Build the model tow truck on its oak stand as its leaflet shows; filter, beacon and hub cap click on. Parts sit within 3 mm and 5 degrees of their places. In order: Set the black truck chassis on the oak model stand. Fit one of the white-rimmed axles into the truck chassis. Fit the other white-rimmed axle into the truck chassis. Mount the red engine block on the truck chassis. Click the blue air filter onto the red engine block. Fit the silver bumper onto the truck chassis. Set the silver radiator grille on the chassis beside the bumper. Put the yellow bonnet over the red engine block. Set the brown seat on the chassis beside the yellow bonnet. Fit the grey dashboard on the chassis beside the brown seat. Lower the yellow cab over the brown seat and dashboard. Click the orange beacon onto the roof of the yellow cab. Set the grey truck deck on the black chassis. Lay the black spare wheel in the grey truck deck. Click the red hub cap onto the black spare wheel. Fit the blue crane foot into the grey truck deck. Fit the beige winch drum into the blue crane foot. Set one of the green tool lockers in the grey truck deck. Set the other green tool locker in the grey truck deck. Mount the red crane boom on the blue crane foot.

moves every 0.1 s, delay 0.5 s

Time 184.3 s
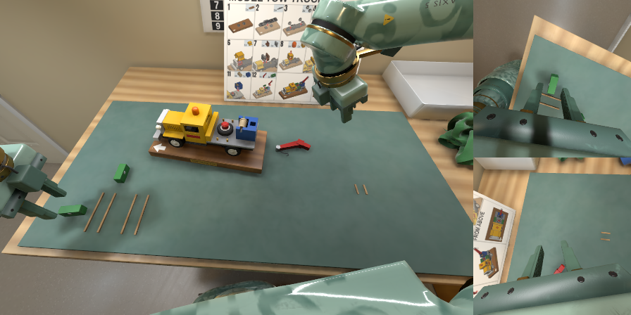C555 R562580338548586515529500404035e600514304 L408595286500600499490501599035e363534230 E490555

L504521502500500499500
L502515501
L500508499
hold
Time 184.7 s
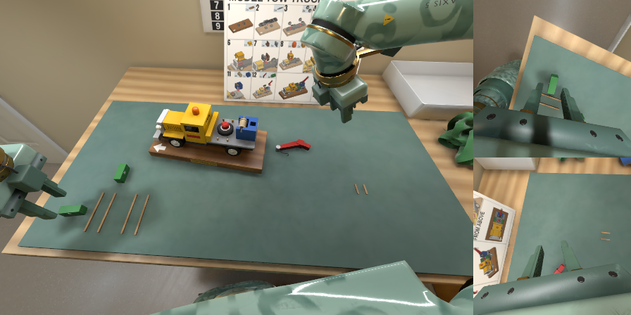C555 R562580338548586515529500404035e600514304 L408595286500600499490501599035e363534230 E490555

hold
hold
L500500500500500500465
hold
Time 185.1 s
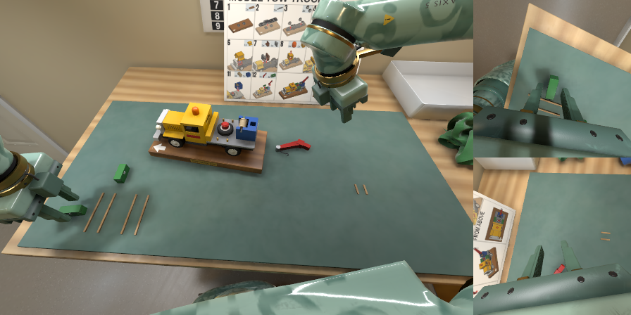C555 R562580338548586515529500404035e600514304 L410603287500600499490501599035e364536233 E490555

hold
hold
hold
hold
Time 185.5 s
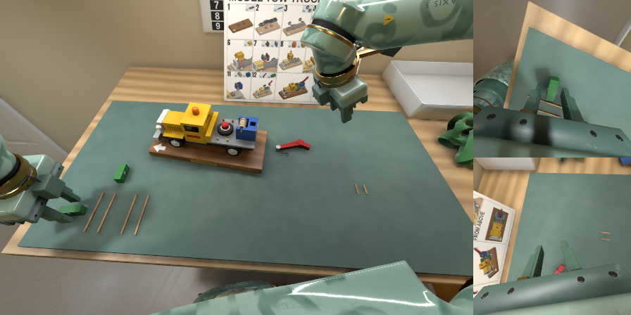C555 R562580338548586515529500404035e600514304 L410603287500600499490501599035e364537233 E490555

L501485500
L503468501
L509452503
L516444506500502500500
L526444511500503500500
Re499500500 L536450516499504500500e515466539
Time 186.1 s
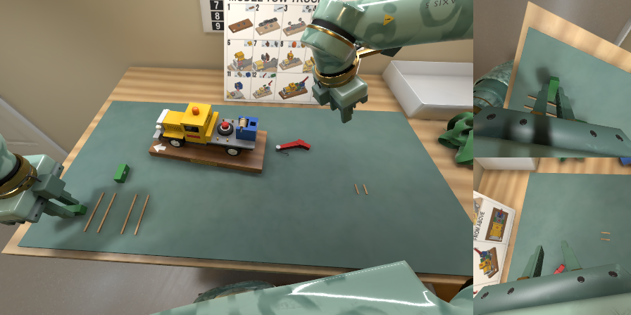C555 R562580338548586515529500404035e600514304 L410603287500600499490501599016e364537233 E490555

L545460520499504500500
L552470523500505500500
L557482525500506500500
L559490526500506500500
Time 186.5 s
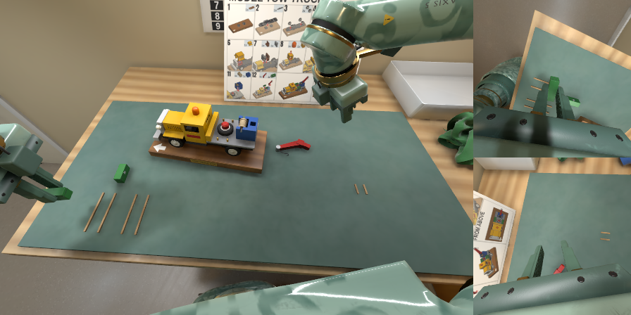C555 R562580338548586515529500404035e600514305 L414582289500600500491500600016e364531235 E490555

L560496527501506499500
L560499527501506499500
L561500526501506499500
L561500526501507499500
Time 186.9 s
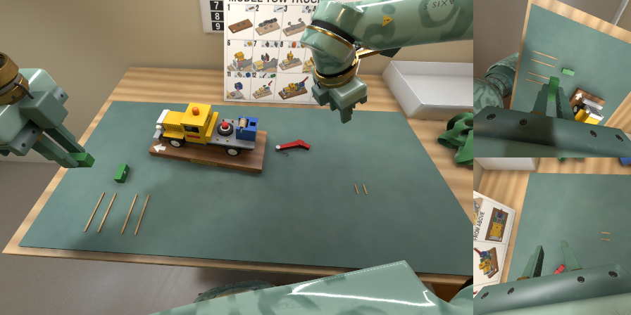C555 R562580339548586515529500404035e600514305 L434567298499600499498501600016e373517254 E490555

L561502527501507499500
L558506526501506499500
L550517522501505499500
L539528517501503499500
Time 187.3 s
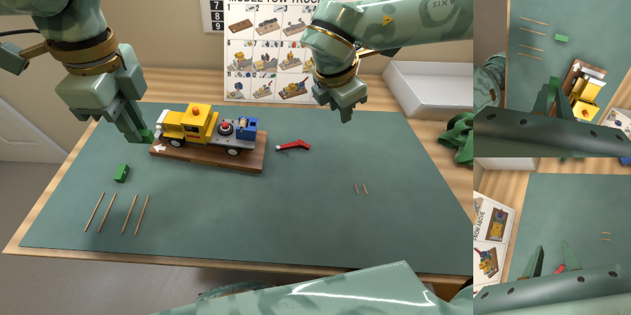C555 R562580339548586515529500404035e600514305 L458566310499600499506501600016e392511276 E490555

L523532510501502499500
L509527504
L502515501
L500505500
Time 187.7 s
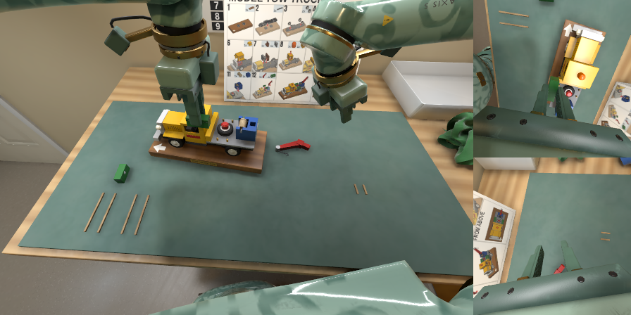C555 R562580339548586515529500404035e600514304 L483568321498600499516502599016e416511290 E490555

hold
hold
L500500499
L499502500
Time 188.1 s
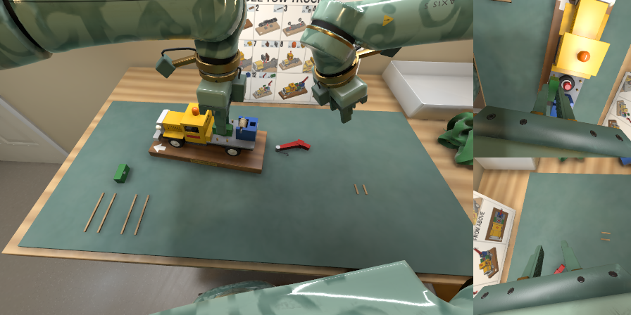C555 R562580339548586515529500404035e600514304 L491579325499600499518501598016e427520295 E490555

L498503500
L498504500500500499500
L498504500
L499504500
L499504499
